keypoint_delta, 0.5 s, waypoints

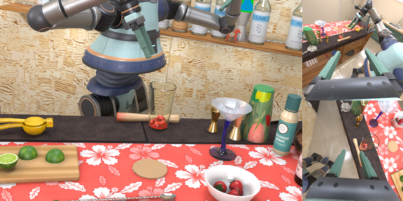R 30 352 1261, 49 86 -14, -23 -3 -97, 45. L 268 223 1621, -57 45 -69, -82 -32 47, 80. Camera 576, 4 38 92, 100 -10 0

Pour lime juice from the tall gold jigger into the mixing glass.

R613531453509495501506498502 L500500500501500500500500500
